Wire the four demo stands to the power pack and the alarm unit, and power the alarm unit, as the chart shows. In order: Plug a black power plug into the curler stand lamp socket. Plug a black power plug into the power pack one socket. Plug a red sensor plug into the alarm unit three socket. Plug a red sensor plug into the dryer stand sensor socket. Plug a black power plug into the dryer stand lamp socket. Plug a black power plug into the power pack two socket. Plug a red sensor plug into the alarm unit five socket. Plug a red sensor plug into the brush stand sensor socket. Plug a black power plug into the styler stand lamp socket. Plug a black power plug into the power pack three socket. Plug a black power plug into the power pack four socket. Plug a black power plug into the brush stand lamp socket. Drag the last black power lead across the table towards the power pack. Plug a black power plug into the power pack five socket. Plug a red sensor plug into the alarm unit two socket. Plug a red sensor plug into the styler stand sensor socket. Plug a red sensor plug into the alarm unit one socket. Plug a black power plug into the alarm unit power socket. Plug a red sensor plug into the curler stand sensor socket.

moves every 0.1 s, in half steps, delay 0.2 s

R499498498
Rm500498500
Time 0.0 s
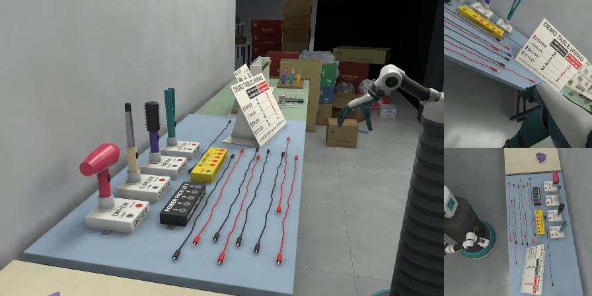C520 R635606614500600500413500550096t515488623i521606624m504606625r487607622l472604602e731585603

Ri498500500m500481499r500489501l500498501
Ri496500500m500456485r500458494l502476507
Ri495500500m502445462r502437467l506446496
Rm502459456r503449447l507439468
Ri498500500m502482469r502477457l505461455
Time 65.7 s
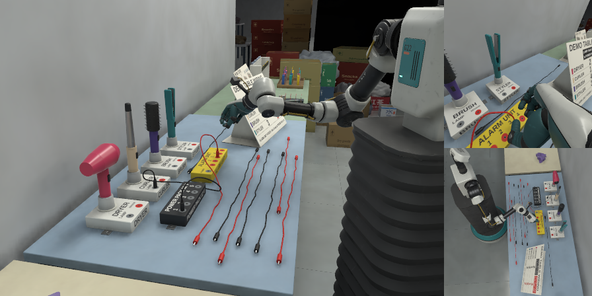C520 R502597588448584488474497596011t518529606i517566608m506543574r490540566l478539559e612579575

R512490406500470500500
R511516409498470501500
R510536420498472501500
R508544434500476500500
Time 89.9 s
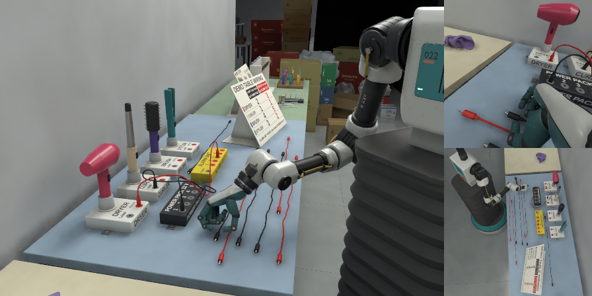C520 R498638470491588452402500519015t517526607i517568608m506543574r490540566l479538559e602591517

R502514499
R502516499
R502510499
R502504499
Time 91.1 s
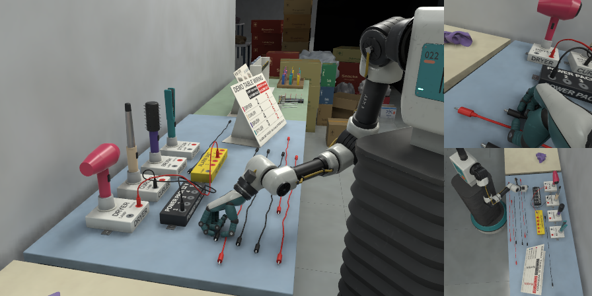C520 R498642470491587452402501521006t518531607i518560608m506543574r490540566l479538559e602592515

Rt499504500i500495500
Rt499500499i500499499
Rt500503498i501496498m500500499r500500499l500501499
Rt500507497i501494497m500500497r500500497l500501498
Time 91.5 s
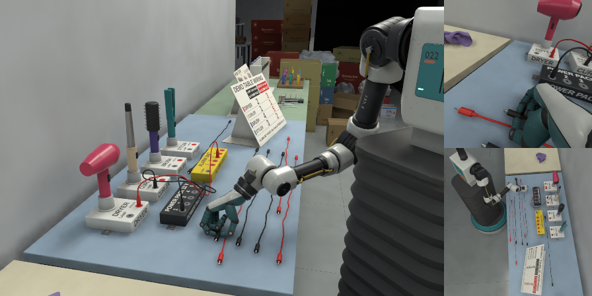C520 R498642470490587452402501521002t518533607i518557608m506543574r490540566l479538559e602592515

Rt500508497i501493497l501500497
Rm500500497r500500497l501501497
Ri501493497m500500497r500500497
Rt500507497m500500497r500500497l500500498
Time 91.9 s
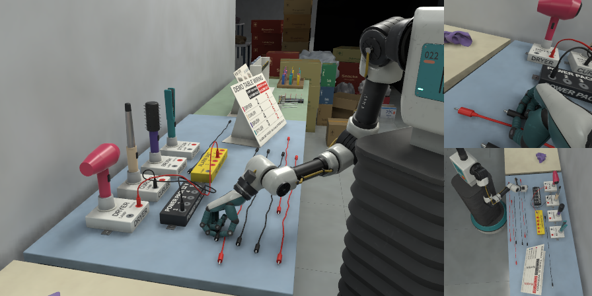C520 R498642470491587452402501521001t518534606i519556607m506543572r490540563l479539557e602592515

Rm500500497r500500497l500500498
hold
R500494497t500511495i502489494m500500497r500501498l500501498
R500482497t501515492i503486491m500500497r500501498
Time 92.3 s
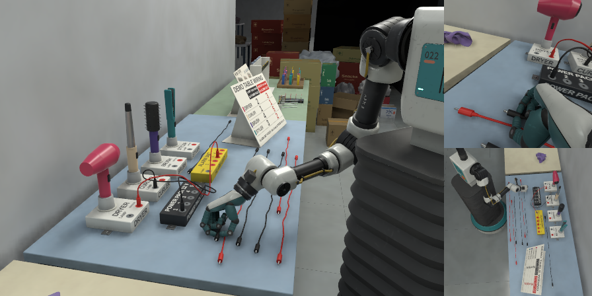C520 R498642470490587452402501521000t518534606i519556608m506543568r490540560l479540554e602592515

R499466498503500500500t501514493i502487492m500500497l500501498
R499450498506498501500t501510495i500491495m500501498r500501498
R495430496514494502500t501507496i501492496m500501498l500501499
R490410497524492505500r500501499
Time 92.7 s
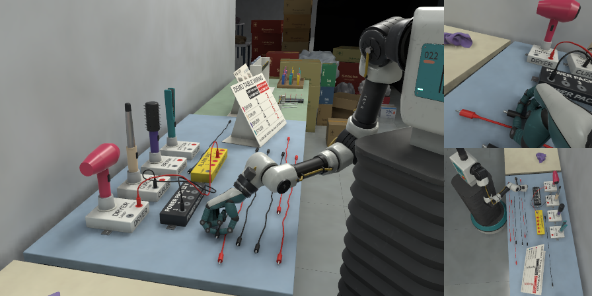C520 R498639470491588453402501521000t517534606i520555608m506543565r490541558l478541552e602591516

R483396498530490507500t501508496m500501499r499501499
R478396497535488506500t501510495i501490494r499502499
R473400498536486505500t501512494i501489493
R469404499535486506500t502513493i502487492
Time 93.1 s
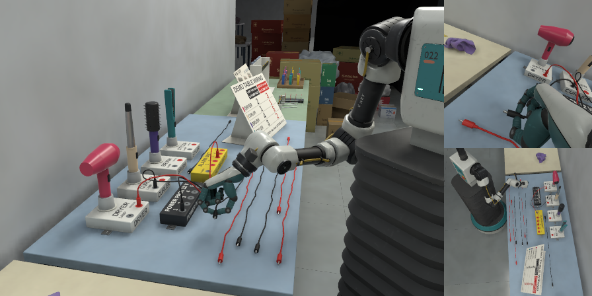C520 R495619470489594469401494514001t518534606i520556608m506545563r490542556l478542551e595591515

R464408502535486506500t501512494i502489493
R461416502536488505500t501510495i502490494
R457424503538488507500t500507497i500493496
R450430503536488508500t501508496i498492496
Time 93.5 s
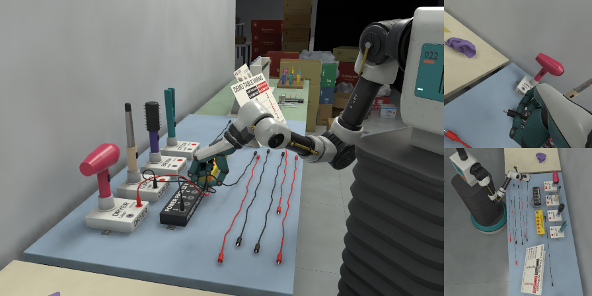C520 R488600472487599492401487502001t518534607i522555608m506545562r490543556l478542551e581592506

R445436507536488508500i501493496
R442444509535488506500i502492496
R436452511536488508500t502510495i502490494
R428466512536488508500t502512494i502489493
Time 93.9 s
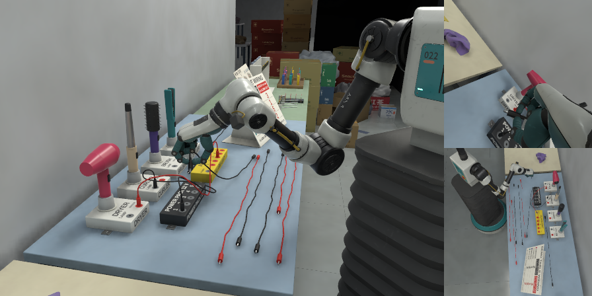C520 R479588474483597514402484491001t517534607i519555608m506545562r490543556l478542551e570590496

R424480512536486508500t502513493i502488492
R422496514536486508500t502515492i503486491
R425514514534488509500t502516491i503485490
R428532514534488509500
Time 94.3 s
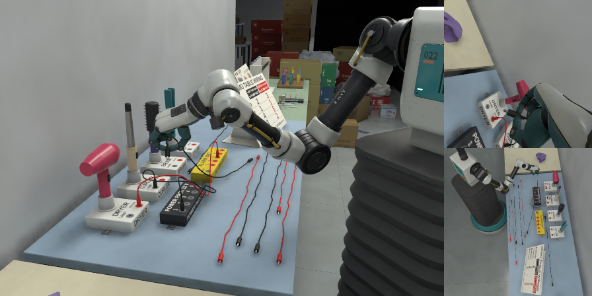C520 R461580478475589539404484476001t518534606i519555608m506545562r490543556l478542551e557584487

R434548512534486509500
R443562511536486508500
R452574509534486509500
R459588509536486511500
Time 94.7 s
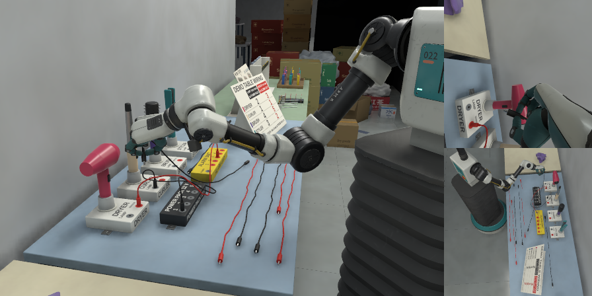C520 R446588482467575557408487464000t518535606i519555608m506545562r490543556l478542551e554582484

R468594507534488509500
R478594504530488507500
R486588501526488508500
R496580501520490507500
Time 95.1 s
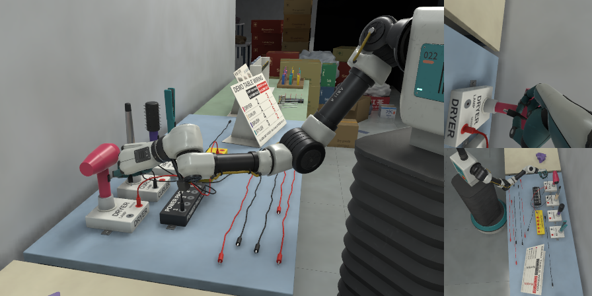C520 R437603484459559570411492454001t518535606i519555608m506545562r490543556l478542551e554582482

R500564500514492505500
R503548500t501514492i502487491
R503528498t501509495i501491494
R504512499500500500500t501507497i501493496
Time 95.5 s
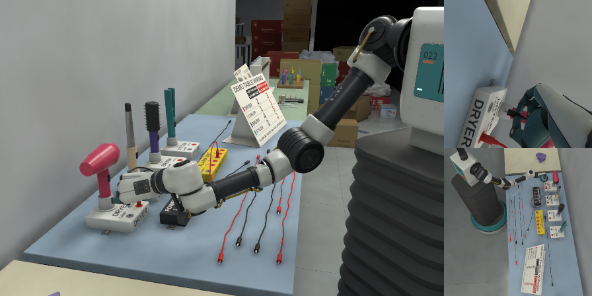C520 R434620485452545575415497447001t518535606i519555608m506545562r490543556l478542551e552581481

hold
hold
Rt500508496
hold
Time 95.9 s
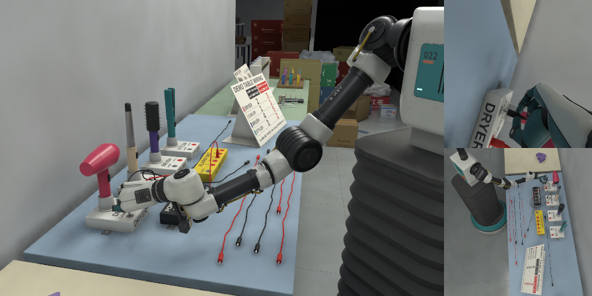C520 R434623484452545575415497447001t518534607i519555608m506545562r490543556l478542551e552581481

hold
R503494500
R504492502
hold
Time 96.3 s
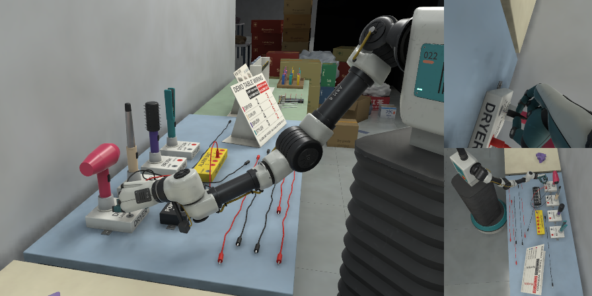C520 R435623484452545575415497447001t518534607i519555608m506545562r490543556l478542551e552581481

hold
hold
R503498498
R505504496
R505506496
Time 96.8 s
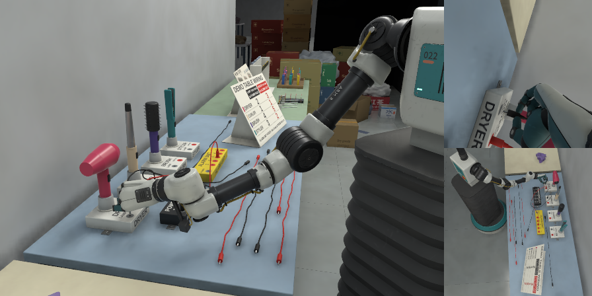C520 R435623485452545575415497447001t518534607i519555608m506545562r490543556l478542551e552581481

R503506498
R503504500
R503504500
R506506501t502510495i501490494
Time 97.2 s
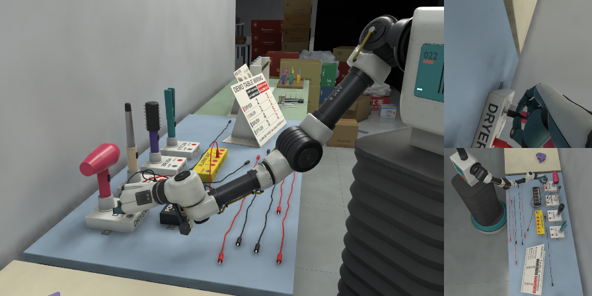C520 R435625484452545575415497447001t517534606i519556608m506545562r490543556l478542551e552581481

Rt503512494i502488493
Rt504513493i503487492
Rt504515492i503486491
Rt504517491i504484490
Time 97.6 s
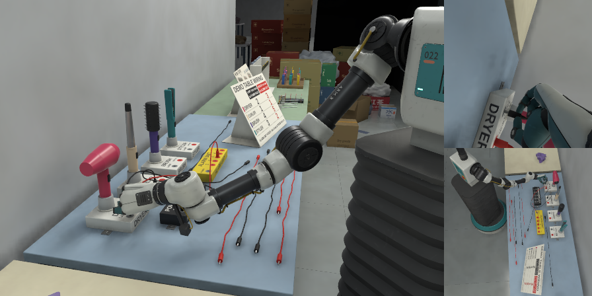C520 R435625484452545575415497447001t516534606i519555608m506545562r490543556l478542551e552581481

Rt504517490i504484489
hold
R504502499
R504496499
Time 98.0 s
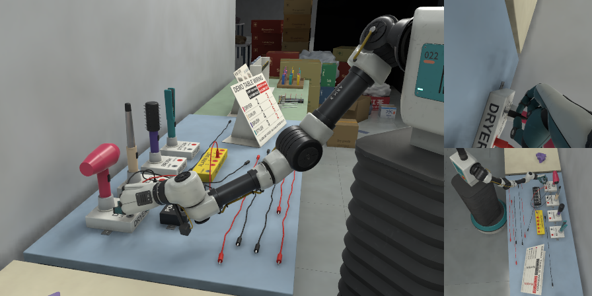C520 R435625485452545575415497447001t516535606i519555608m506545562r490543556l478542551e552581481

R504490499
R504486499
R503484498t502515492i503485491
R506486498t501511495i502489494l500500499
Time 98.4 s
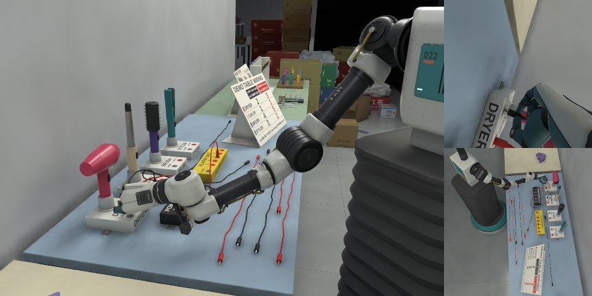C520 R435624485452545575415497447000t518535606i519555608m506545562r490543556l478542551e552581481

R508490497t501508496i502492495
Rt501508496
hold
Rl501500501
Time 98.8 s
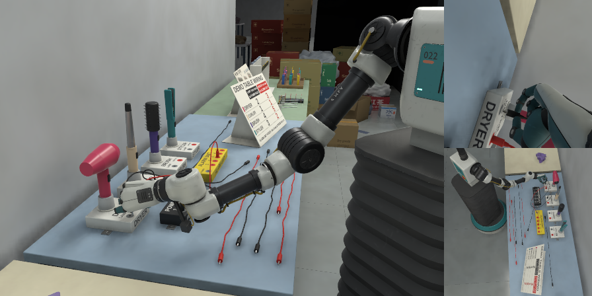C520 R436623484452545575415497447001t518534607i520555608m506545562r490543556l478542550e553582481

hold
hold
R503498500
R503502500
R503506500
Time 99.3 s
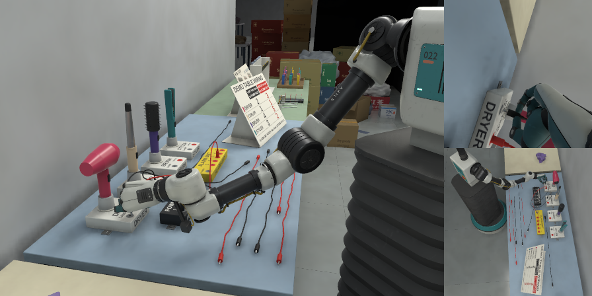C520 R436623484452545575415497447001t518534607i520555608m506545562r490543556l478542551e553582481

R503506500
R503504500
R503504500
R503506500t503510495i501490494
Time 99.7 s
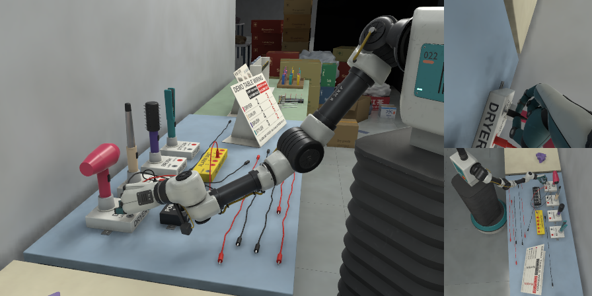C520 R436625484452545575415497447001t518534606i520555608m506545562r490543556l478542551e553582481

R506506501t503512494i501489493
Rt503513493i501487491
Rt503515492i500485490
Rt504517491i502484489
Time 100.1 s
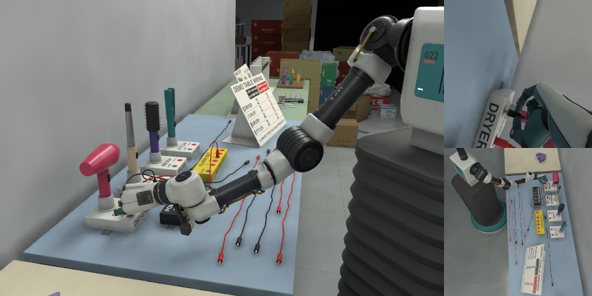C520 R436625485452545575415496447001t517534606i520555608m506545562r490543556l478542551e552581481

hold
hold
R504496499
R504490499
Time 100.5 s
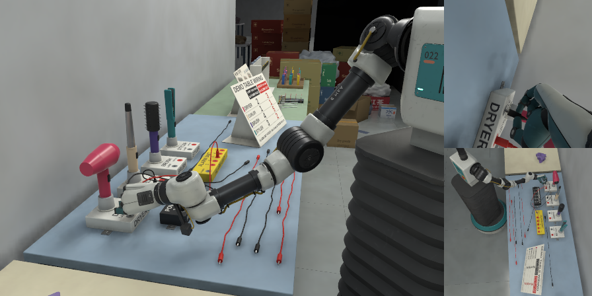C520 R436625485452545575415497447001t517535606i519555608m506545562r490543556l478542551e553581481

R504486499
R502482499t502513493i502487492
R496486501t502508496i501492495l500500499
R490492503
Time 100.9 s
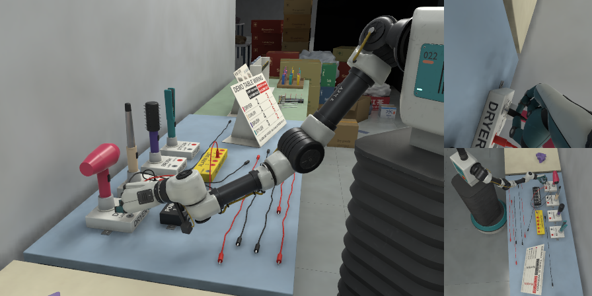C520 R436624485452545575415497447000t518535606i519555608m506545562r490543556l478542551e554582481

R491494502
Rl500500501
R503496500
hold
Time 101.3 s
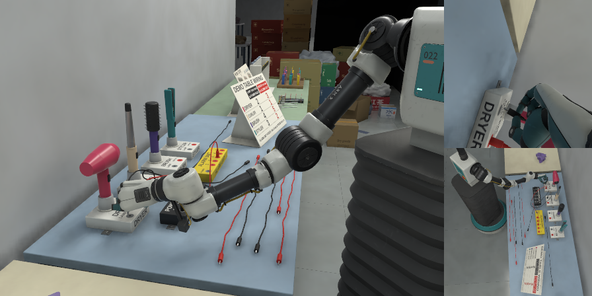C520 R434623485452545575415497447001t519534606i519555608m506545562r490543556l478542550e552581481

hold
hold
R502498503
R503500508
R503504510t500508497
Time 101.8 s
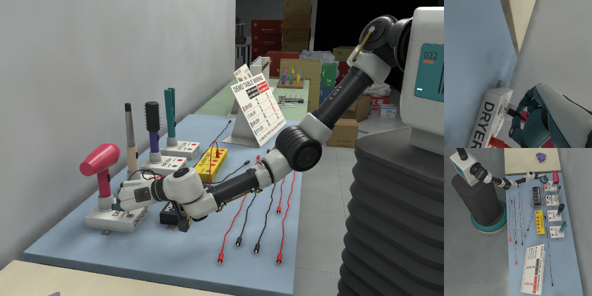C520 R434623485452545575415497447001t519534606i519555608m506545562r489543556l477542551e552581481

R504506505
R503506500
R503504498
R503506498t501509496i502491495
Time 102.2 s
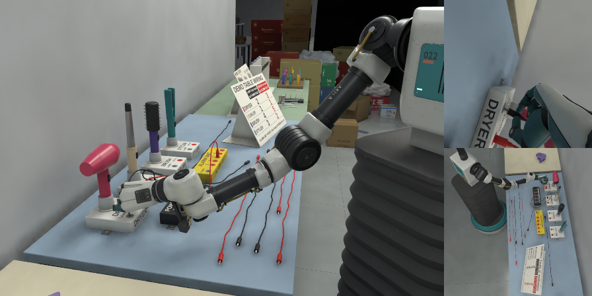C520 R434625487452545575415497447001t518534607i519555608m506545562r489543556l477542551e551580482

R504506499t501510495i502489493l501500500
Rt502512494i503488492
R506504501t502514493i501485490
Rt504515492i500484489
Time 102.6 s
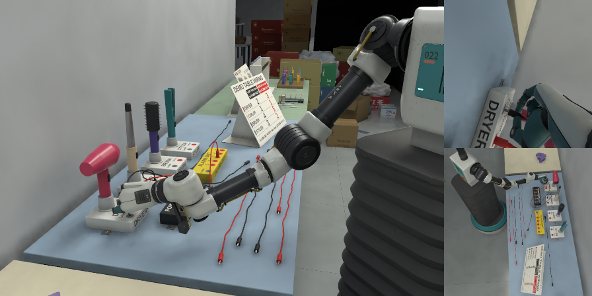C520 R434625487452545575415496447001t517535606i522556609m506545562r489543556l478542551e551580482

Rt504517491i503483488
hold
hold
R505498496504500502500t504519489i504482486
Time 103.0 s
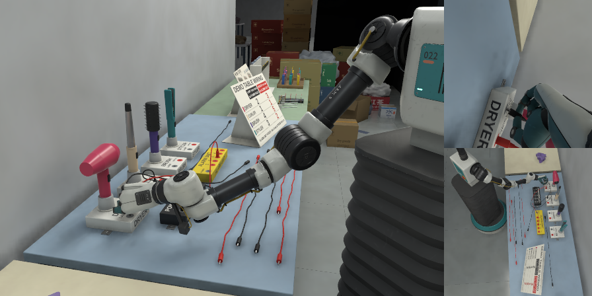C520 R434626487452545575415497447000t517535606i519555608m506545562r489543556l478542551e551580482

R507500492508500504500i504481486
R510502490509500506500
R509506488509500506500
R507510490506500505500
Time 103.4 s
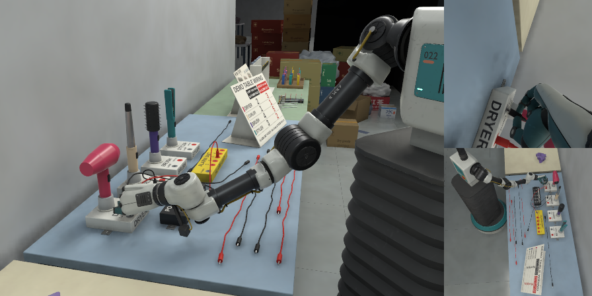C520 R435626486451542577415497447000t517535606i519555608m506545562r489543556l478542551e551580482

R507512490505498504500
R508512494
R506510495
hold
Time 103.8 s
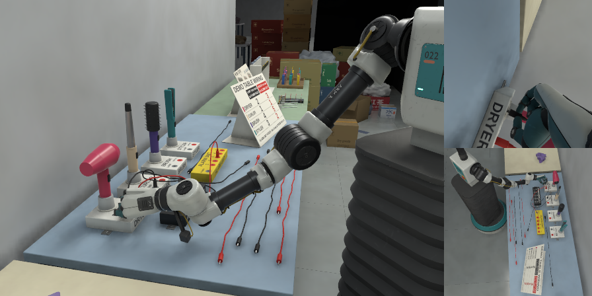C520 R435626485449536578415496447000t517535606i519555609m506545562r489543556l478542551e550580481

hold
hold
R508514494t505523486i505478482
R508520494t506523485i506478481
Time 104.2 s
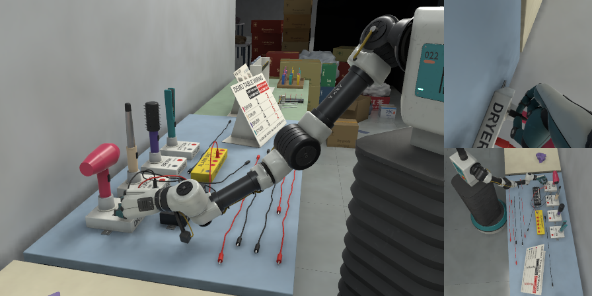C520 R435626485449536578415496447000t516535606i519555609m506545562r489543556l478542551e550580481

R508526494t506524485i506477481
R509528496
R509524496t505524484
hold
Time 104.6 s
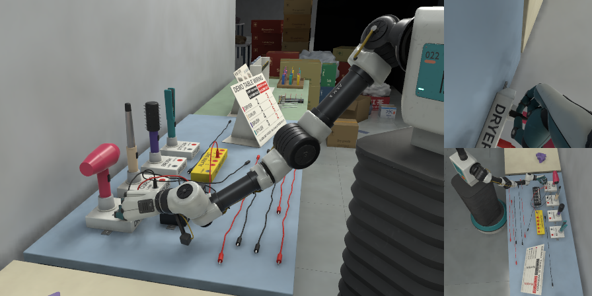C520 R435628485449535578415496447000t515536606i518556609m506545562r489543556l478542551e549579480

hold
hold
R506506498500500497500
R503496498t505518489i504481487
R503494498t502506497i502493496
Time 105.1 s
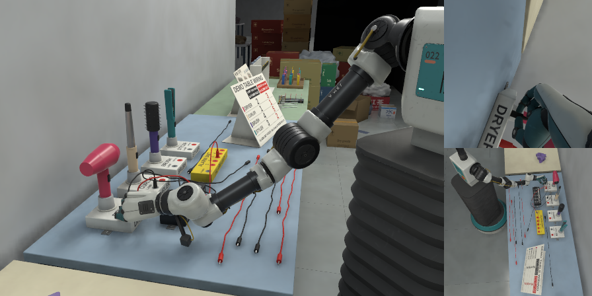C520 R435628484449536578415496447000t514536606i518556609m506545562r489543556l478542551e549579480

Rt500499500i500501500
R506496495t499497500i499503500
R506494495t499495501i499505500
R508486491t501491501i499510498m500499505r500498503l500498504
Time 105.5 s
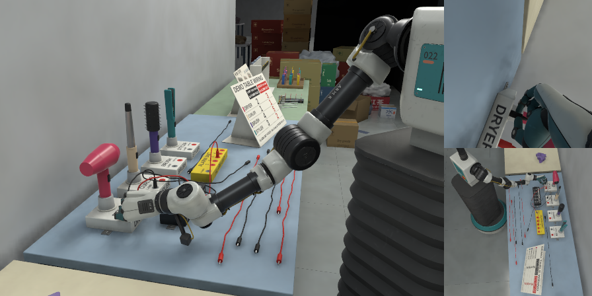C520 R435628484449536578415497447001t515535606i519556609m506545562r489543556l478542551e550580480

R512476486t502497500i499507499m500498507r500499503l500499503
R514468482496500498500t503500499i500503499m500499508r500498506l501498506
R514462482491502494500m500500506r500499503l501500503
R514458485486502491500i500499500m500500505l500500503
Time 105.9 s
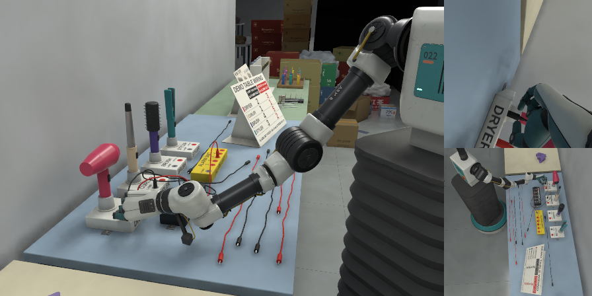C520 R437626483449536578415497447012t515527607i518565608m506544567r490542558l478540553e553581480

R513456488483504490500r500500502l500500502
R514452489480506490500
R514446492479508489500t500497500i500503499r500500502
R515440496475510487500r500500502l501500501
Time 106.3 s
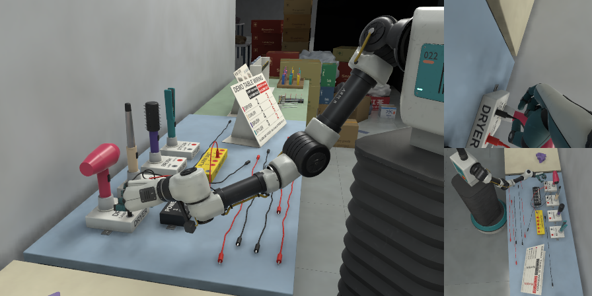C520 R439618479454548574414496449009t517530606i518565608m506543574r490541562l478540558e557584479

R515434504471512485500i500502500r500500502
R518430514468512484500
R520428523465514484500l500499501
R521434531468514484500r500499501
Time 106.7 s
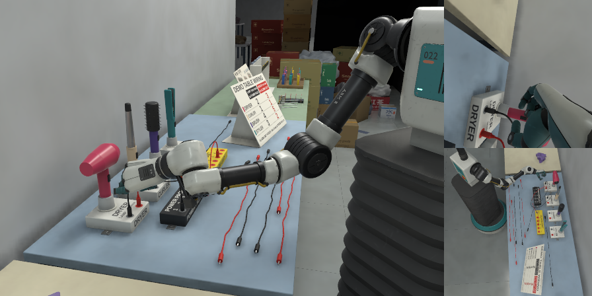C520 R442608479463563568411496455014t517527606i518567607m506543574r490541565l479540559e557584479

R523436543470516487500
R530442563481518492500
R534448582492522496500
R536466588497522500500
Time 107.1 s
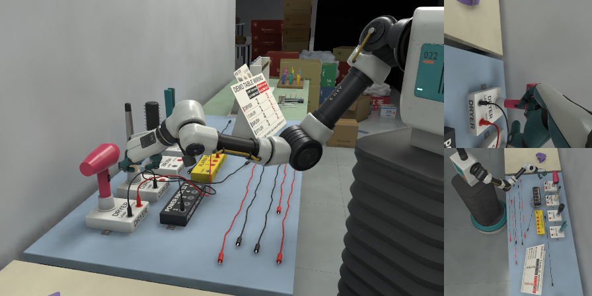C520 R446596485476581554407496464014t517527606i518567608m506543574r490540566l478539560e553582487

R532484581500520500500
R521494551501512502500
hold
R502496499
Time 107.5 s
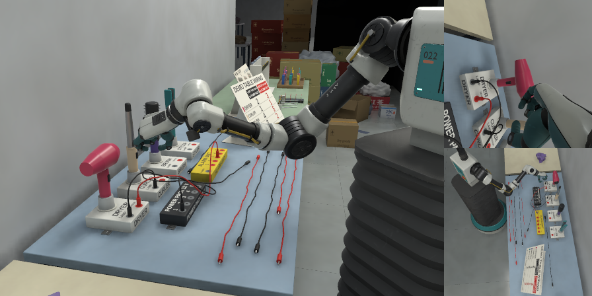C520 R454589504485583553402496480014t517527606i518567608m506543574r490540566l478539560e554580505

hold
hold
hold
B500500499
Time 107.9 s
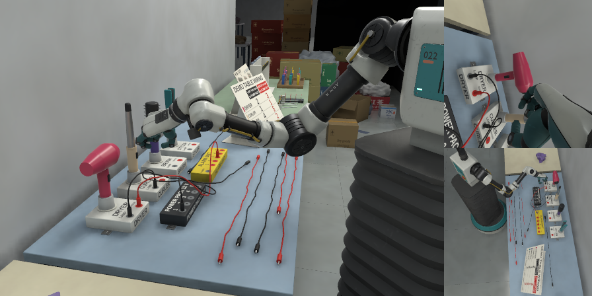C520 R454589504485583554402495480014t517527606i518567608m506543574r490540566l478539560e555580506

B496499491
B489497476
B481495459
B474494445
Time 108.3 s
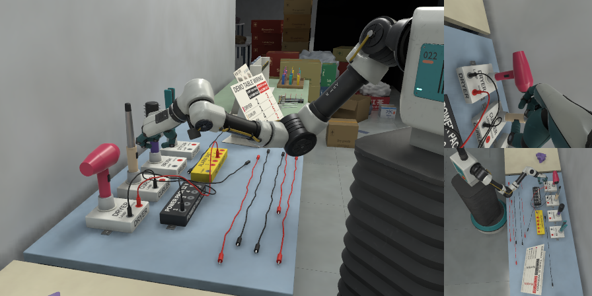C520 R456589508487583554402496482014t517527606i518567608m506543574r490540566l478539560e558580509

B470493437
B469492434
B470493435
B473494443
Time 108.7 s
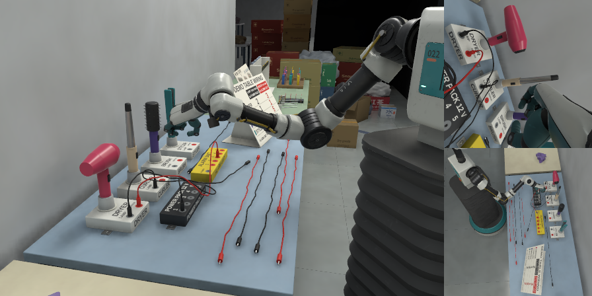C520 R478589543495583555400495499014t517527606i518567608m506543574r490540566l478539560e580580528

B479495456
B487496471
B495499488
hold
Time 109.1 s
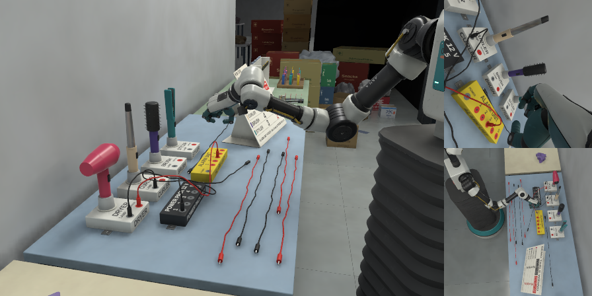C520 R502589569503583555401495513014t517527606i518567608m506543574r490540566l478539560e596580538

hold
hold
hold
hold
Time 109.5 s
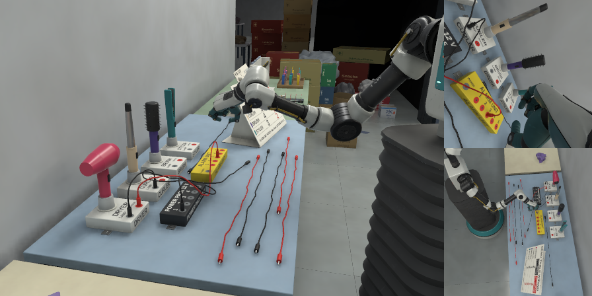C520 R504589572505583555401495515014t517527606i518567608m506543574r490540566l478539560e599580539

hold
hold
hold
R519478521500502500500
